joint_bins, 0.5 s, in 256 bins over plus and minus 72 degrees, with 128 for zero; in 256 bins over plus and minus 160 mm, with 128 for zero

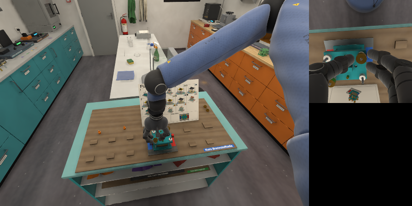R joints 110 22 -119 131 -62 0 107, 532 -41 146, 1 0 -100, 4 100 0, 25, tips 0 -24 177, 15 23 178, -15 23 179. Torso joints 777. Base. Head -4 42. Camera 140 -10 760, 74 -5 -67, -6 -100 0

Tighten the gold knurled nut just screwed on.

131 126 124 128 132 128 37 41 128 128 128 128 128 128 128 128 128 129 128 128 128 128 128
